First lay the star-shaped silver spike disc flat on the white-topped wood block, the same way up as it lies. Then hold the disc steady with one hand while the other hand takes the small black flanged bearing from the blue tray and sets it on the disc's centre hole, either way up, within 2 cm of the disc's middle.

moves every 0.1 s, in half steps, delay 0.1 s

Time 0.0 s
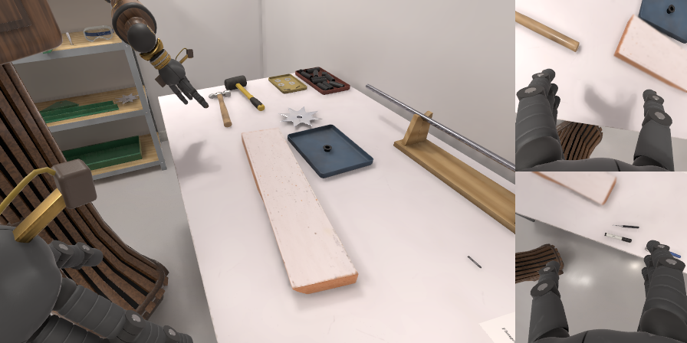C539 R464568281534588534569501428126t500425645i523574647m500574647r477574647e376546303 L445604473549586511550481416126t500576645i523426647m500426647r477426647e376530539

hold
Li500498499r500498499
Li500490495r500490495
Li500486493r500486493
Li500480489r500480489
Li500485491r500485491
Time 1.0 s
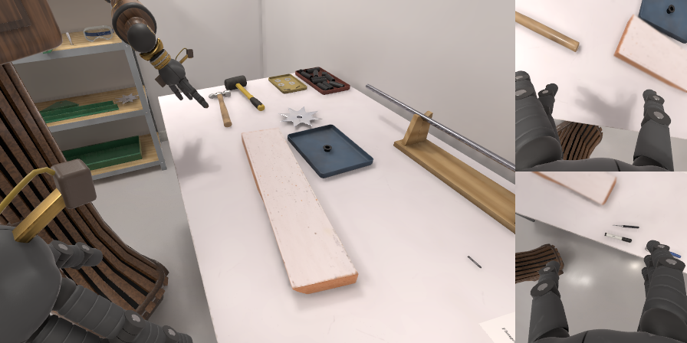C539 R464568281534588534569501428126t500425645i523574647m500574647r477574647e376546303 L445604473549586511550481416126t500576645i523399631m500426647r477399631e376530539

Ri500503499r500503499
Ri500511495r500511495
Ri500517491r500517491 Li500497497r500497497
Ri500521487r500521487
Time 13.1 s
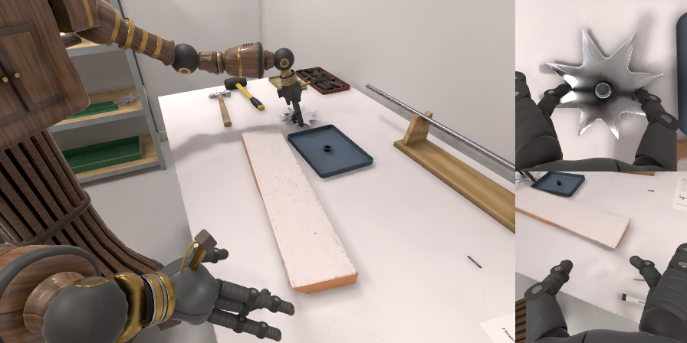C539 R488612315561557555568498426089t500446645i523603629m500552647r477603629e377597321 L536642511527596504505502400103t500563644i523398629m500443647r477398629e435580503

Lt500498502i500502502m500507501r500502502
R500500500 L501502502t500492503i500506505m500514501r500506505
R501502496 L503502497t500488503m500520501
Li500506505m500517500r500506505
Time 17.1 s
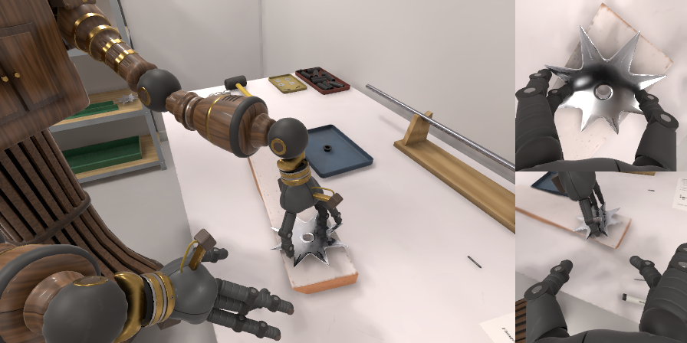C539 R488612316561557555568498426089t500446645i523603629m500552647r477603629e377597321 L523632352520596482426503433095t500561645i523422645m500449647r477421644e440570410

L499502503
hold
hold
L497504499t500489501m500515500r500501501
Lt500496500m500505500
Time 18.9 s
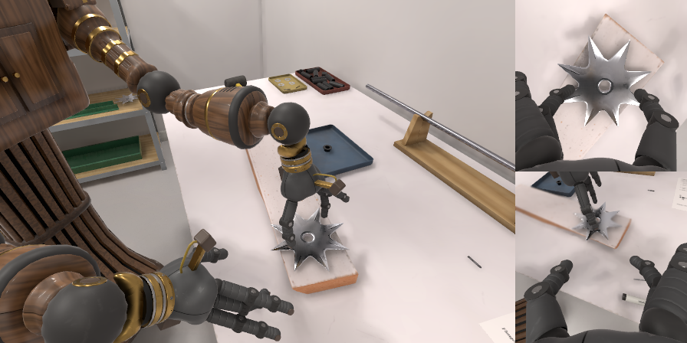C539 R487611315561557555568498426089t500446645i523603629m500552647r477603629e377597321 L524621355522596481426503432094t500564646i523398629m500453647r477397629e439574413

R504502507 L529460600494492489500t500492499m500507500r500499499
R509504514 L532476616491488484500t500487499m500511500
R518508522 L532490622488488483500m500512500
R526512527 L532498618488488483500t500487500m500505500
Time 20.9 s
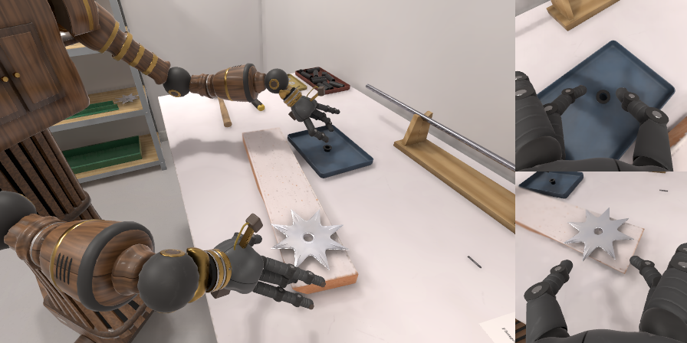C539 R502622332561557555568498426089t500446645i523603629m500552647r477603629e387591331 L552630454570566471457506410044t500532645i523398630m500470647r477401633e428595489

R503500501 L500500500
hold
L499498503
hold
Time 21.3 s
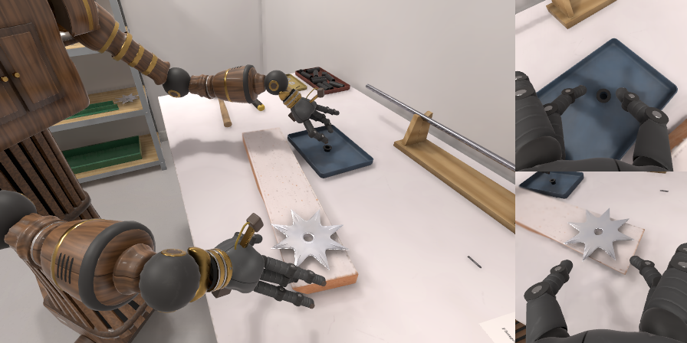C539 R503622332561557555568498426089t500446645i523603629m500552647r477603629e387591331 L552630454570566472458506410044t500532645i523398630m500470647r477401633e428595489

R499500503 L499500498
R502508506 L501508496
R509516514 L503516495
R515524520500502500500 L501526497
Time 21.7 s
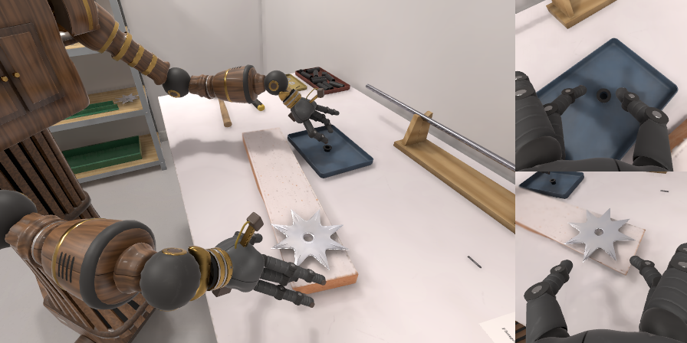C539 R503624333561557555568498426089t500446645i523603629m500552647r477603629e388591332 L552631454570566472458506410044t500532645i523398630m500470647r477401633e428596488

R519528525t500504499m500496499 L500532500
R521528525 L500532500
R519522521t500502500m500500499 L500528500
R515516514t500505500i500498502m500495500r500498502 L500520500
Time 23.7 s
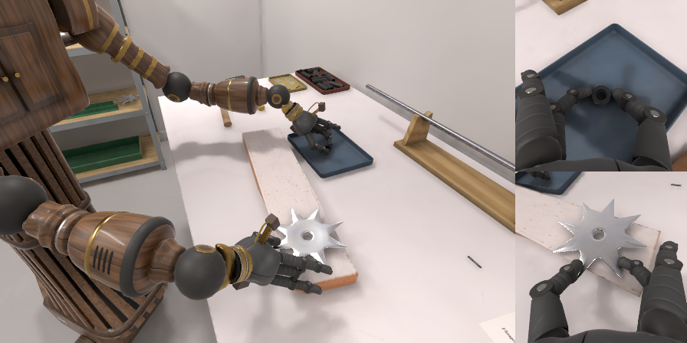C539 R510632340561557554567498426054t500462644i523591639m500534646r477591639e393586334 L554641452570566472458506410030t500526644i523407637m500478645r477405636e429597483

Rt500499500i500506495r500506495 Lt500494500m500505500
Rt500498500i500504496m500503500r500504496 L498498501t500499499m500505498r500497497
Rt500497500i500504497r500504497 Lt500498498i500501501m500509496r500501500
Ri500507494r500507494 Li500504503r500503502
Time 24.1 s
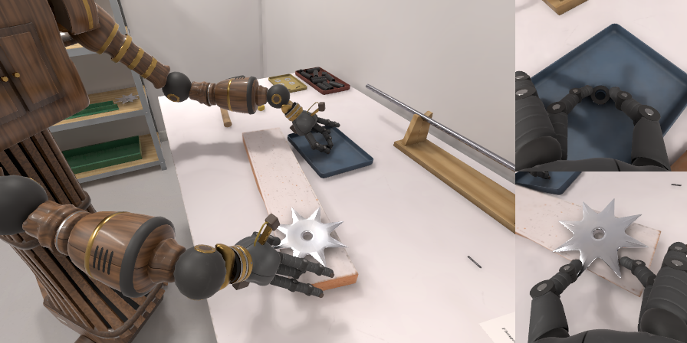C539 R510632340561557554567498426058t500461645i523597634m500537646r477597634e393586334 L554641452570566472458506410024t500522645i523399631m500480648r477400632e429597484

Lt500494498i500506504m500510497r500504503
Rt500495500i500504496m500504500r500504496 Lt500495499i500503503m500506499r500501500
Rt500488499m500510500 Lt500498500i500498499m500501500r500497498
Rt500487499 Lt500502501i500498499m500497501r500497498
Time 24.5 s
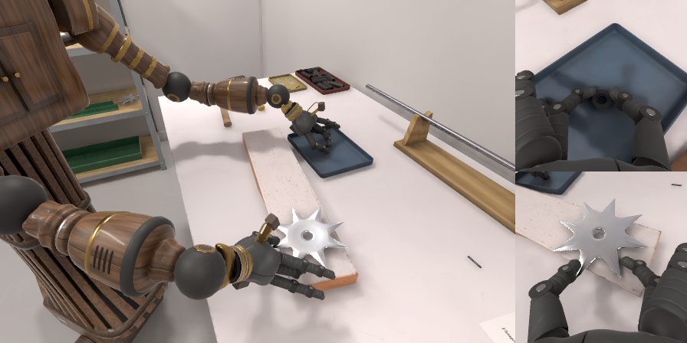C539 R510632341561557554567498426065t500458645i523602629m500540647r477602629e393586334 L554641453570566472458506410019t500521644i523404635m500484646r477408638e428597484

Rt500489499 L498500501t500504500i500497498m500496500r500496497
Rt500497500 Lt500505500m500495500r500497497
Rt500502501 Lt500507500i500498498m500492500r500497497
R503500501 L501500502i500497497m500492500r500495496
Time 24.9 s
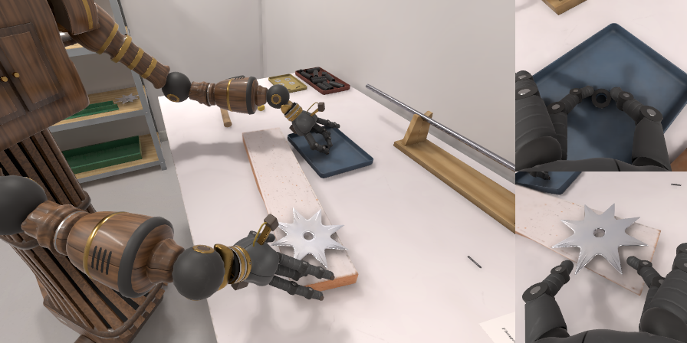C539 R510632340562557554567498426083t500447644i523602629m500547647r477602629e393586334 L553641452570566471457506410026t500524645i523402633m500480647r477405636e428597484

Li500496497m500494500r500492494
Rt500501500
hold
L500498500i500498498r500496496
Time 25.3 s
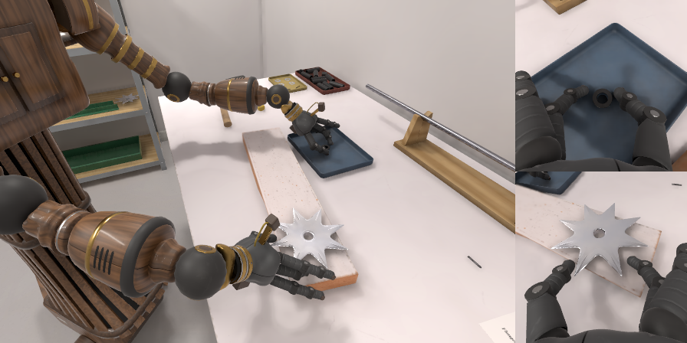C539 R510632341561557554567498426080t500450645i523603629m500548647r477602629e393586334 L553641453570566472458506410039t500529645i523399631m500473647r477401633e428597484

R500502500
R501504497500502500500t500504500m500496500 L499498498i500499499r500496496
R501502497t500510500m500495500 L492498501r500497498
Rt500504500m500495500 L486498502
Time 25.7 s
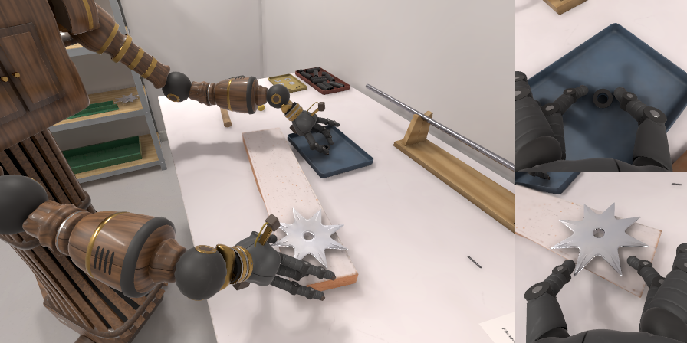C539 R510633340562557554567498426079t500451645i523603629m500547647r477603629e394586334 L554641452570566472458506410039t500529645i523398630m500472647r477401632e428597484

Rt500502500m500495500 L490498503499500498500r500496497
Rt500501500m500495500 Lr500498498
hold
Rt500504500 Lr500499499
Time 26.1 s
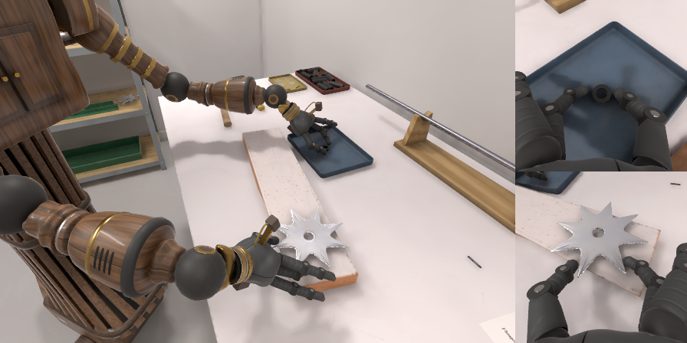C539 R510633340562557554566498425068t500455645i523603629m500541647r477603629e394586334 L552641453570565471458506410039t500529645i523398630m500472647r477398630e427598485

Rt500502500i500499501m500496500r500499501
Rt500504500i500496504m500493500r500496504
Ri500494505m500493499r500494505
R499498503t500505499i500494505m500493499r500494505
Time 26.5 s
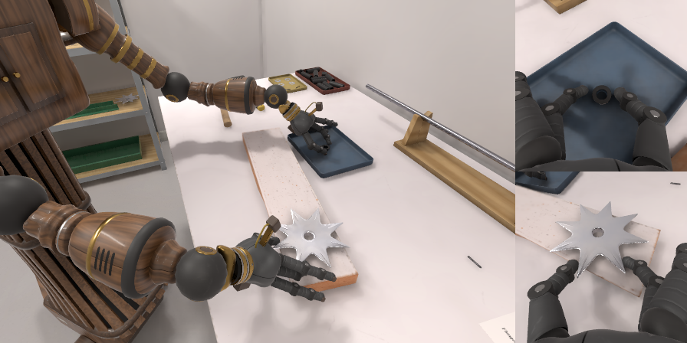C539 R511633340562557554567498425066t500456645i523602630m500539647r477602630e394586334 L552641453570565472458506410039t500529645i523398630m500472647r477399630e427598486

Ri500494505m500493499r500494505 L498498501t500497499m500504499r500499499
R501500497i500494505r500494505 L497500499t500495499i500505504m500508498r500502502
Rt500505500i500494504r500494504 Lt500492500i500499500m500507500r500499499
Ri500499501r500499501 Lt500489501m500510501
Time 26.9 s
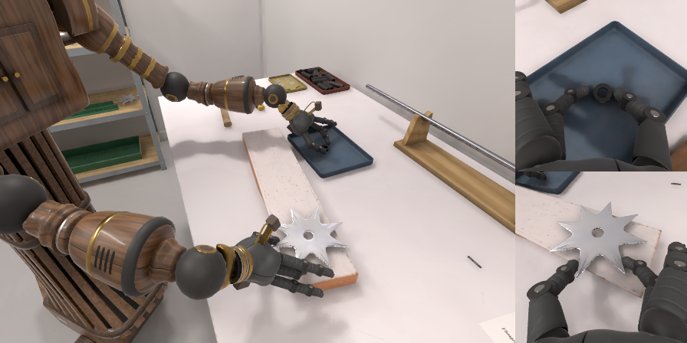C539 R511633340562557554566498425065t500457645i523594637m500539646r477594637e394585334 L551641453570565471458506410032t500527644i523400631m500477645r477400631e426598486

Lt500497501m500499501
R498498501i500499500r500499500 Lt500499499i500501501m500505498r500500499
Ri500500499r500500499 Lt500499498i500506505m500507497r500503502
Ri500499500r500499500 Lt500495498m500511497r500505504
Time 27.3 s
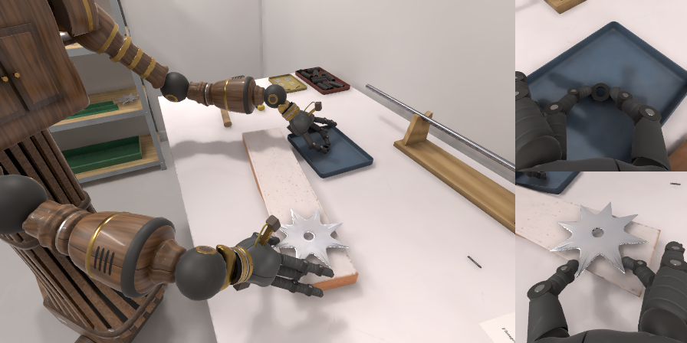C539 R510633340562557554566498425064t500457645i523592638m500539646r477592638e394586334 L551641453570565471458506410027t500523645i523399630m500479646r477401632e426598486

Ri500496502r500496502 Lt500494498i500506505m500509498r500504503
Li500506505
L499494503t500494499i500507505
R499498503 L499482503r500499499
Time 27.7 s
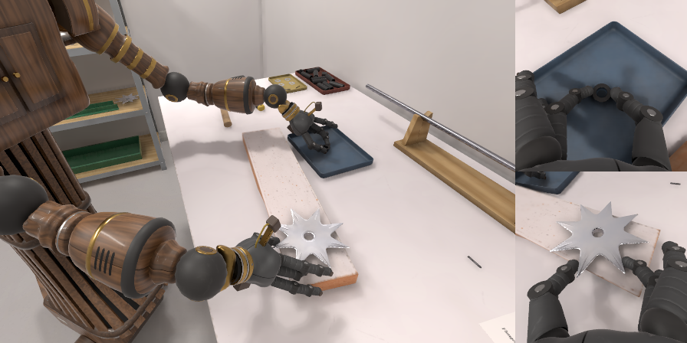C539 R510633340562557554566498425065t500457645i523588639m500539646r477588639e393586334 L551641453570565471458506410025t500523644i523406636m500481646r477409638e426598486

L498466492
L494452481t500498500i500502501m500502500r500497498
L485448454500506500500t500498500i500502501m500501500r500495497
L474452422500516500500t500499501i500486490m500499502r500487489
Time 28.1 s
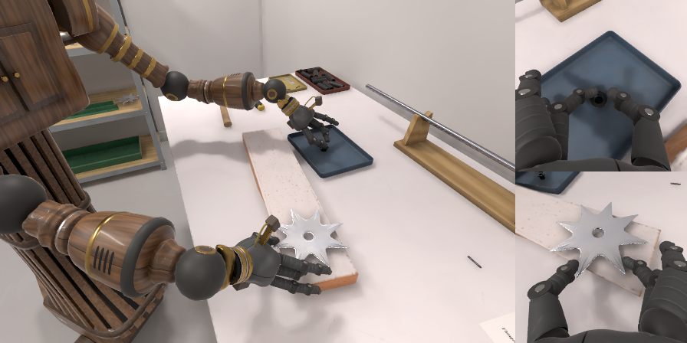C539 R510633340562557554566498425064t500457645i523588640m500539646r477588640e394585334 L551634451570565471458506410013t500518644i523411639m500487644r477411640e426598487

L479470437500514500500i500486490m500499501
L492490475500506500500t500501501m500497502
Lt500499500m500501500
Lt500496499i500501500m500506498r500497497
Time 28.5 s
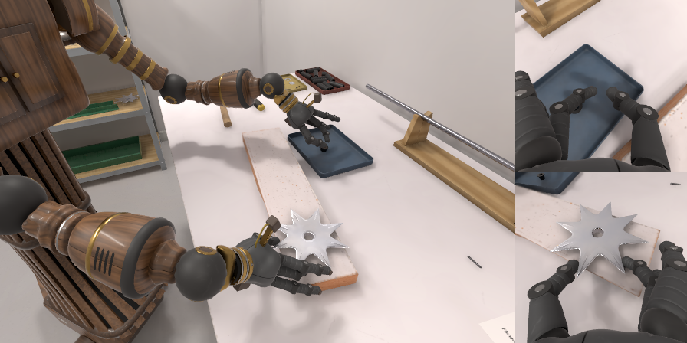C539 R511633340562557554567498425064t500457645i523588640m500539646r477588640e394585334 L547628439568565466451506413014t500518645i523399631m500486646r477403634e426599484

R498498501 L500496500t500499500i500499499m500501500r500495495
L499498498t500497499i500501501m500504499r500496496
R499500496 L501500496t500500501i500498498m500497501r500497498
hold
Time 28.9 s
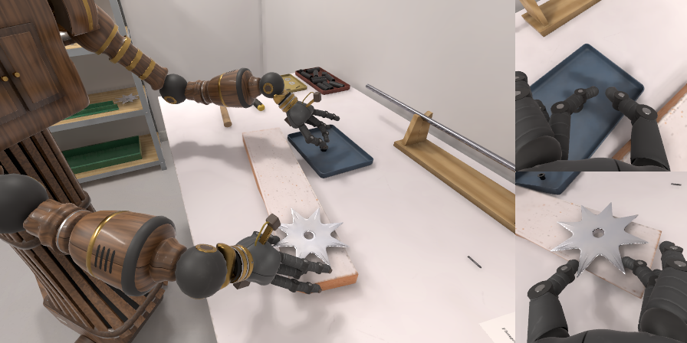C539 R511633341562557554566498425064t500457645i523588640m500539646r477588640e394585334 L547628440568565466451506413010t500516644i523398630m500489646r477403634e426599484

Li500499499m500497501r500496497
Lt500502500m500497501r500496496
L501498510t500510500m500489501
R501500502 L504500526t500516499m500484500r500497497
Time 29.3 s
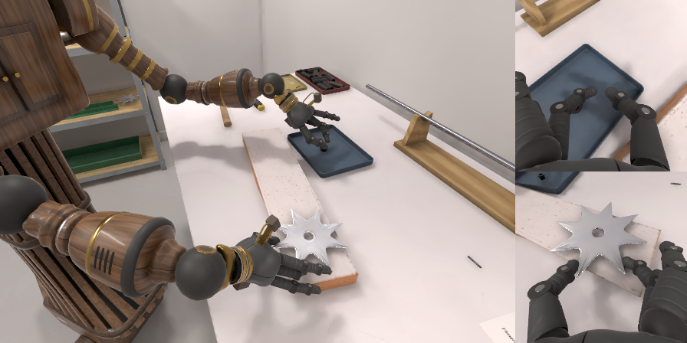C539 R510633340562557554566498425064t500457645i523588640m500539646r477588640e394586334 L547628440568565466450506413012t500516645i523397629m500486646r477400631e426599484

L510504543500496500500t500514500r500498498
L514508554500492500500
L512514551500492500500
L508520537500492500500
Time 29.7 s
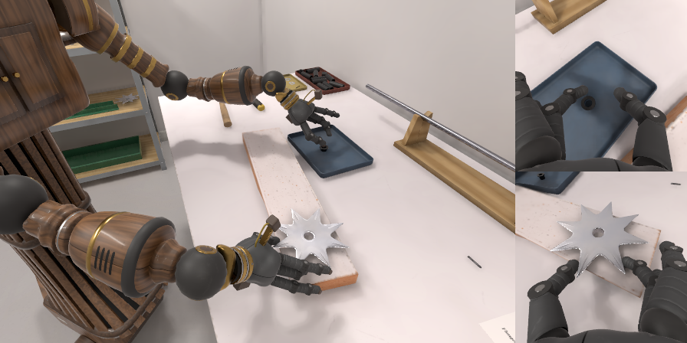C539 R511633340562557554566498425064t500457645i523588640m500539646r477588640e394585334 L550629449569565468454506412042t500530645i523397629m500471646r477402633e427597489

L504522524500492500500r500497498
L501520510
L499514504500498500500r500496496
Lr500497497
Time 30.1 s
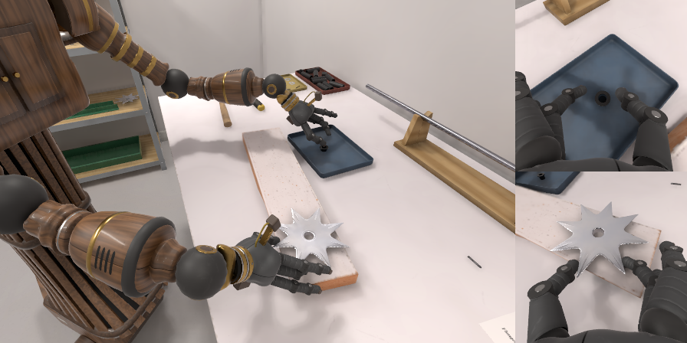C539 R511633341562557554566498425064t500457645i523588640m500539646r477588640e394585334 L551633454570565471457506410043t500531645i523397629m500470646r477400632e426597489

hold
hold
L497506499
L493512498
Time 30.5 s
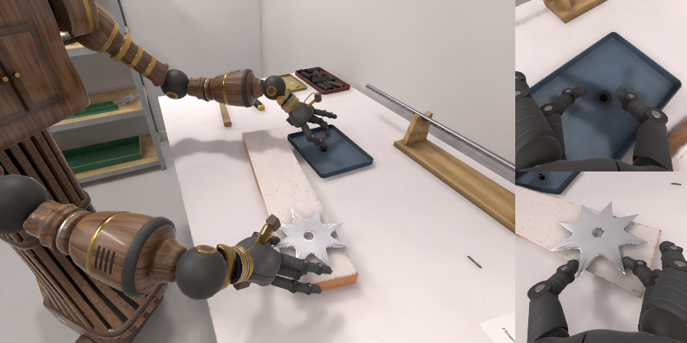C539 R511633341562557554566498425064t500457645i523588640m500539646r477588640e394585334 L551634454570565471458506410043t500531645i523397629m500470646r477398629e426597489

L493522498
L496526499
L498520501
R500498500 L500516500t500499500
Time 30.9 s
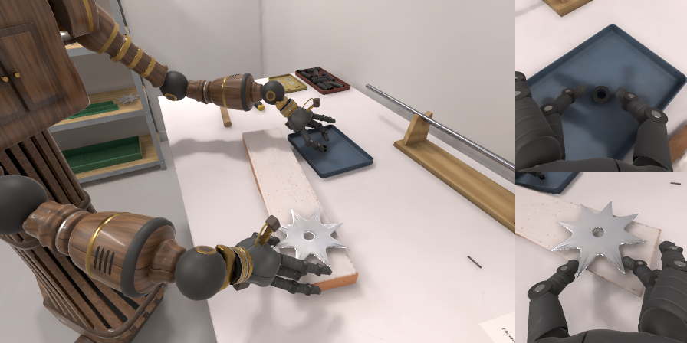C539 R510633340562557554566498425064t500457645i523588640m500539646r477588640e393585334 L549639453570565471458506410043t500531645i523397629m500470646r477398629e425598488

R502498499 L502512499t500496499i500502502m500505499r500502502
L501508502t500498500i500499500m500502500r500499500
R501498502 Lt500496499i500501501m500505499r500501501
Lt500499500i500500499m500499500r500499499
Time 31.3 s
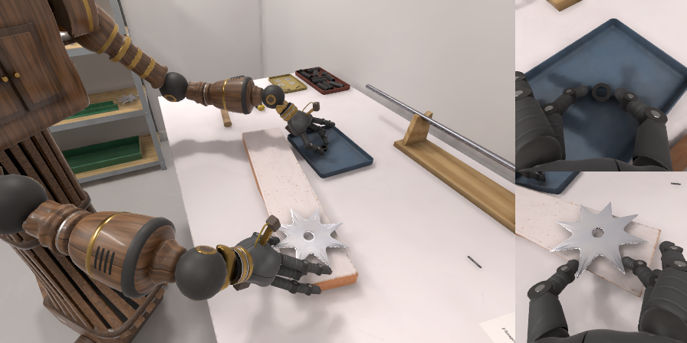C539 R511633340562557554567498425064t500457645i523588640m500539646r477588640e394585334 L550641454570565471458506410039t500530645i523397629m500473646r477397629e425599487

R498498501 L499500498m500499500
Lt500497500i500500499m500504500r500499499
Lt500496499i500501501m500507499r500502502
L500500500i500502502m500506499r500504503
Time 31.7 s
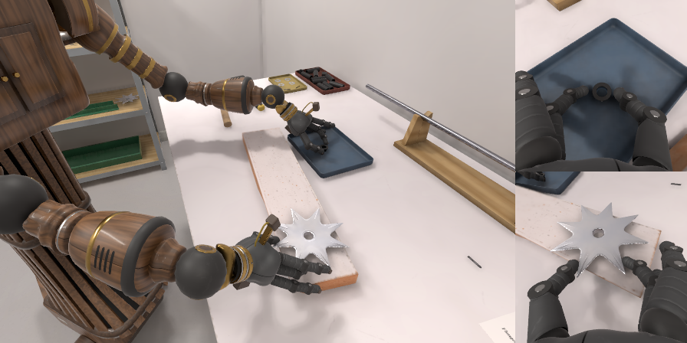C539 R510633341562557554567498425064t500457645i523588640m500539646r477588640e394586335 L550641453570565471458506410035t500528645i523402633m500475646r477400631e425599487

Lt500496499i500503502m500505499r500505504
R500500500 Lt500496500i500503502m500504500r500504503
Lt500498500m500501500r500505503
Lt500498500i500503502m500501500r500503502
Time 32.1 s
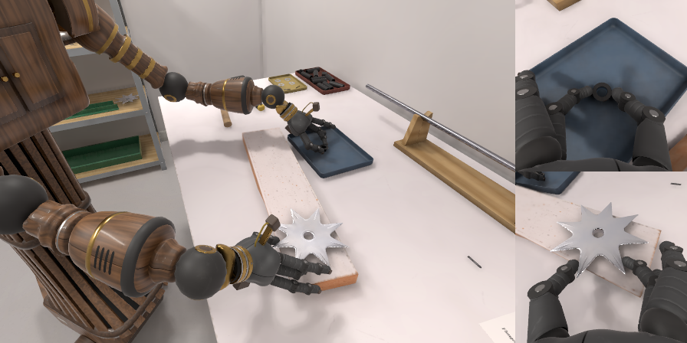C539 R510633340562557554566498425064t500457645i523588640m500539646r477588640e394586334 L550641454570565471458506410028t500525644i523405636m500480645r477404635e425599487

Lt500498500i500503502m500503500r500503502
Lt500497500i500503502m500504499r500505503
Lt500497500i500503502m500505499
Lt500496499i500504502m500506498r500506504
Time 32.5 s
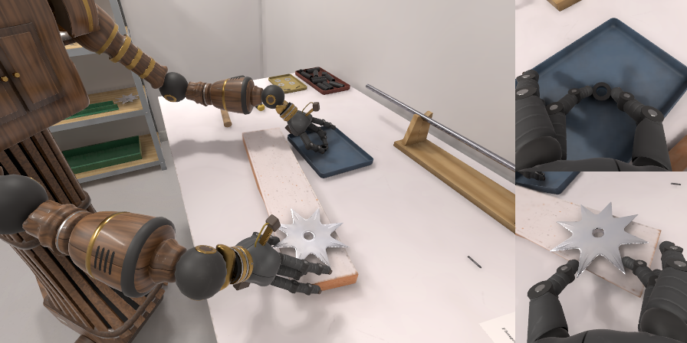C539 R510633340562557554566498425064t500457645i523588640m500539646r477588640e394586334 L550641454570565472458506410027t500524644i523409638m500480646r477407637e425599487

Lt500496499i500504502r500506504
Li500504502r500506504
Lt500496499i500503502r500506504
hold
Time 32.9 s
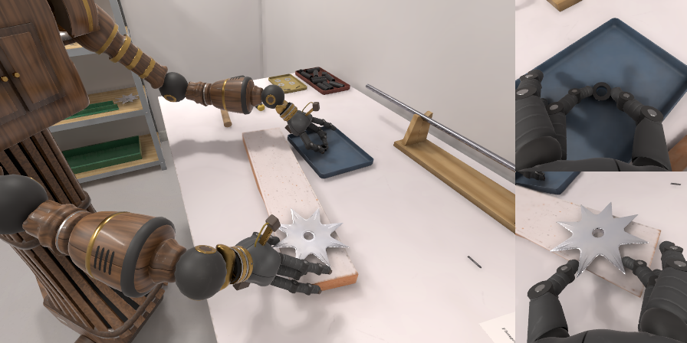C539 R510633340562557554566498425064t500457645i523588640m500539646r477588640e394585334 L550641454570565472458507410026t500524644i523414641m500480646r477410639e425599487

L500500500i500502501
L500494500
L499484498
L498470494
L496456487t500497500i500498499m500503500r500501500
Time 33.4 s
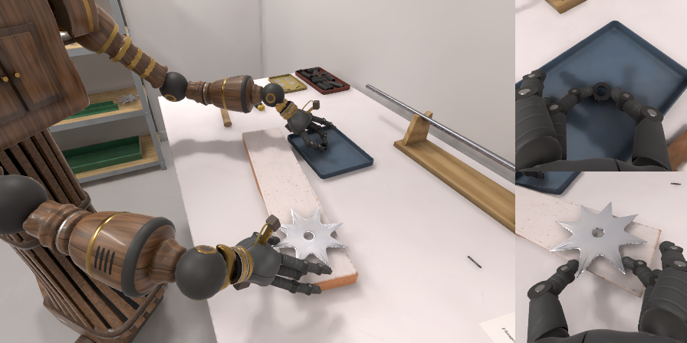C539 R511633340562557554566498425064t500457645i523588640m500539646r477588640e394585334 L550638453570565472458506410026t500523644i523416642m500480646r477414641e425598488

L489452466498504501500i500496498r500498499
L483454440500510500500i500496498r500497498
L476462413500518500500i500496498m500505499r500496498
L470468396500526500500
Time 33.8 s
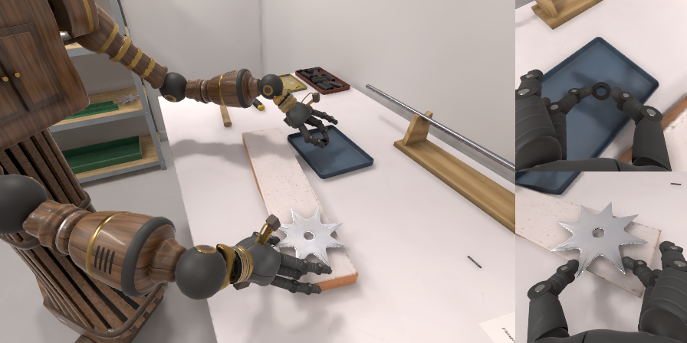C539 R510633341562557554566498425064t500457645i523588640m500539646r477588640e394585334 L546628440568565466451506413026t500523645i523412640m500479646r477412640e425600485

L468474390500532500500
L468478389500534500500t500497499i500499499r500499499
L467480387498534501500r500498498
L467484387498536501500
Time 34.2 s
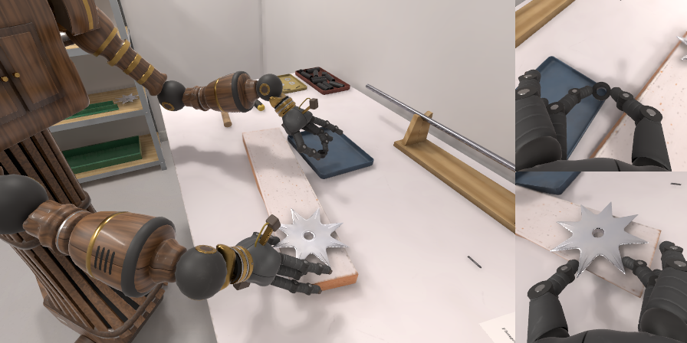C539 R511633340562557554566498425064t500457645i523588640m500539646r477588640e394585334 L539624415558565451431506427026t500523645i523410639m500480646r477410639e426602473

L467484387500536500500r500499499
L468486389500534500500
L467488387500534500500
L467488387500536500500
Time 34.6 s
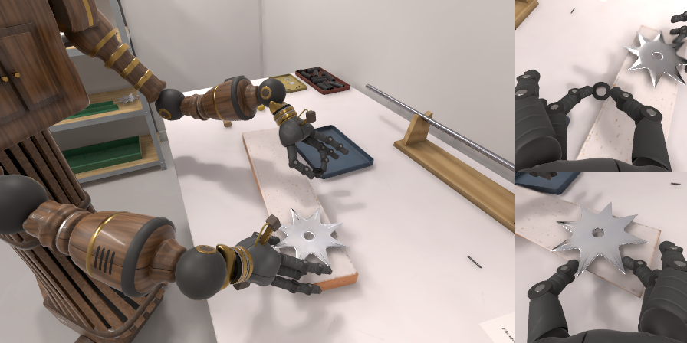C539 R511633340562557554566498425064t500457645i523588640m500539646r477588640e394585334 L533621393545565439416506445026t500523645i523410638m500480646r477409638e428602461

L469490386500536500500
L470494388500534500500
L472498402500530500500
L475502418500524500500
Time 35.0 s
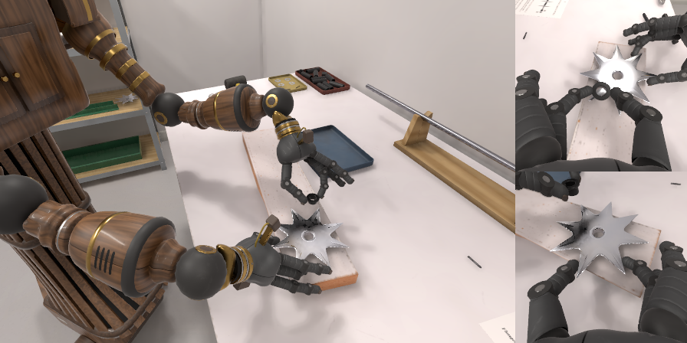C539 R511633340562557554566498425064t500457645i523588640m500539646r477588640e394585334 L526620368527565429405506469026t500523645i523410638m500480646r477409638e431598443

L483512440500514500500
L489522459500506500500
L494524481
R498498501 L496516495
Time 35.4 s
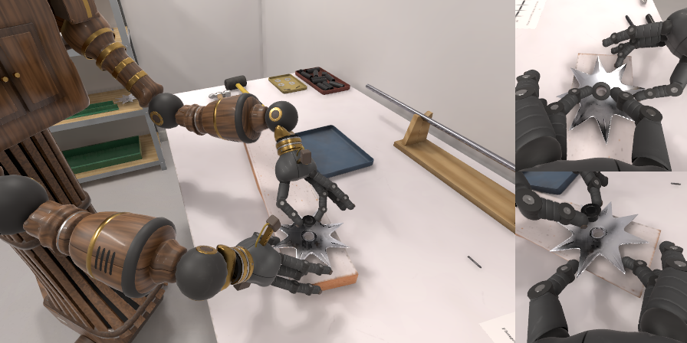C539 R511633341562557554567498425064t500457645i523588640m500539646r477588640e394585334 L522623356520566427403506478026t500523645i523410638m500480646r477409638e433594434

L499508503
L500502500
hold
L499498498
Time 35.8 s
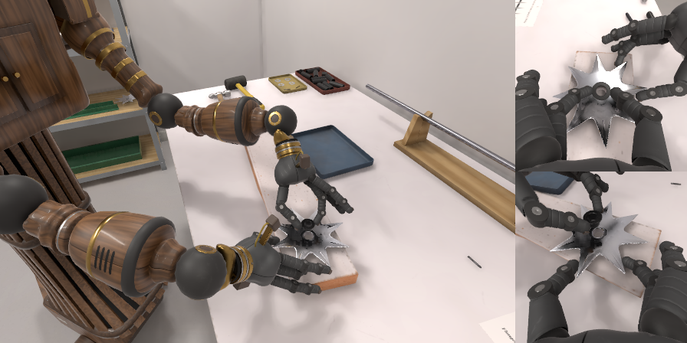C539 R511633340562557554566498425064t500457645i523588640m500539646r477588640e394586334 L522625356520565427403506478026t500523645i523410638m500480646r477409638e432594433

hold
hold
L499498504
L500498506
hold
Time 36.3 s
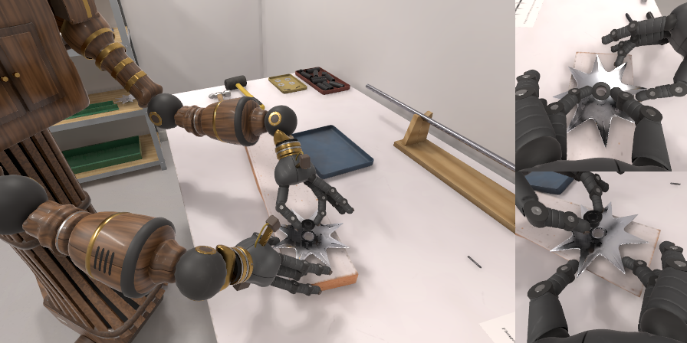C539 R510633340562557554566498425064t500457645i523588640m500539646r477588640e394586334 L522625356520565427403506478026t500523645i523410638m500480646r477409638e432594433

hold
hold
L499504504
L498510507
L498516507
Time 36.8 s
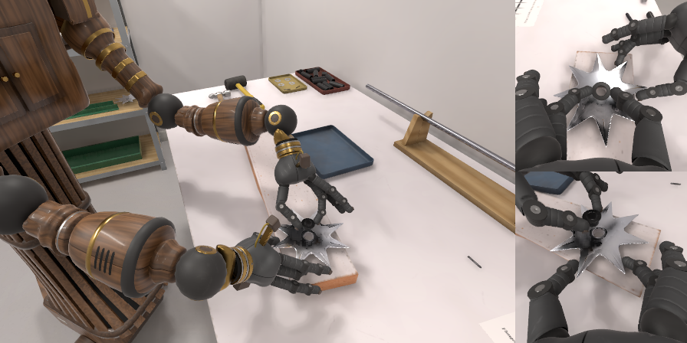C539 R510633340562557554566498425064t500457645i523588640m500539646r477588640e394586334 L522625356520565427403506478026t500523645i523410638m500480646r477409638e432595434

L497518505
L496514501
L498508501
L500506500
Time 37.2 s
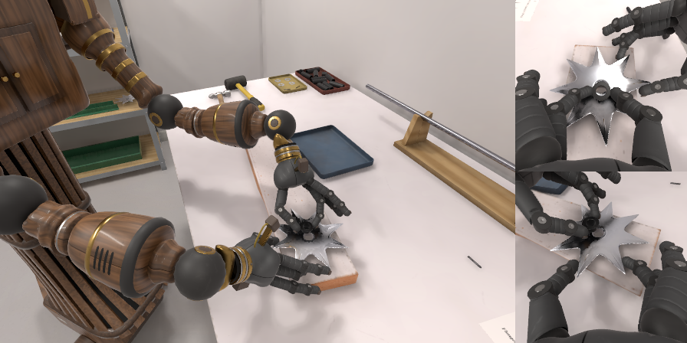C539 R510633340562557554566498425064t500457645i523588640m500539646r477588640e393586334 L521629357520565427403506478026t500523645i523410638m500480646r477409638e431596435

L503504501
Lm500506498
hold
hold
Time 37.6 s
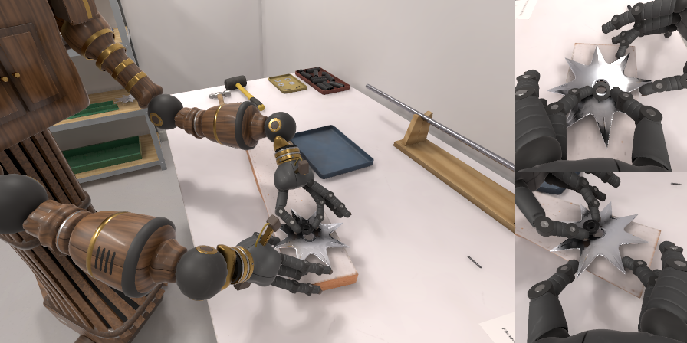C539 R511633341562557554567498425064t500457645i523588640m500539646r477588640e394585334 L522630357520565427403506478026t500523645i523410638m500480646r477409638e432596435

hold
R497498499
hold
hold
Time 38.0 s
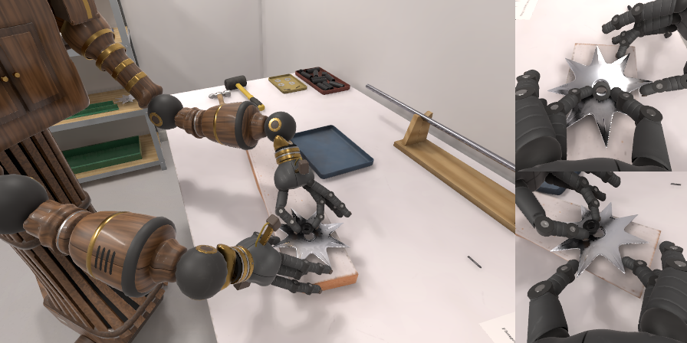C539 R511633340562557554566498425064t500457645i523588640m500539646r477588640e394585334 L522630357520565427403506478026t500523645i523410638m500480646r477409638e431596435

L499500498
hold
L499500498
L500500500t500498500m500503499
